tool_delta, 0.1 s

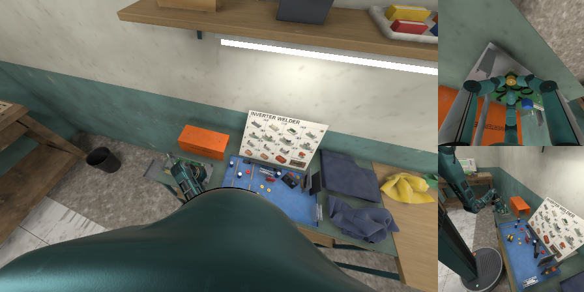R -125 811 311, -13 95 29, -98 -16 9, 24, tips 0 -20 153, 17 10 153, -18 10 153. Base. Camera 852, 0 84 54, 100 0 0

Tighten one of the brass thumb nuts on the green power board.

R500501500497502489501t500500500i501501500m500500500 B500500500
